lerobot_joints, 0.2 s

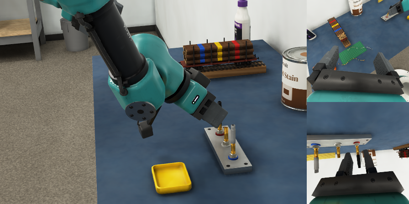R joints -8 52 108 -158 25 140, 719 -7 61, 69 19 -70, -28 96 -2, 31. L joints 27 21 114 86 35 22, 554 368 177, 75 -45 -49, -62 -73 -28, 94. Camera 483 -888 475, 13 91 -39, 98 -16 -6
{"right_j1.pos": -8.5, "right_j2.pos": 52.4, "right_j3.pos": 107.8, "right_j4.pos": -158.0, "right_j5.pos": 25.0, "right_j6.pos": 139.8, "right_grip.pos": 33, "left_j1.pos": 27.2, "left_j2.pos": 20.8, "left_j3.pos": 114.4, "left_j4.pos": 86.1, "left_j5.pos": 34.7, "left_j6.pos": 22.0, "left_grip.pos": 100}

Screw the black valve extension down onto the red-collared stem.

{"right_j1.pos": -10.0, "right_j2.pos": 51.2, "right_j3.pos": 107.9, "right_j4.pos": -145.8, "right_j5.pos": 21.8, "right_j6.pos": 124.9, "right_grip.pos": 34, "left_j1.pos": 27.2, "left_j2.pos": 20.8, "left_j3.pos": 114.4, "left_j4.pos": 86.1, "left_j5.pos": 34.7, "left_j6.pos": 22.0, "left_grip.pos": 100}
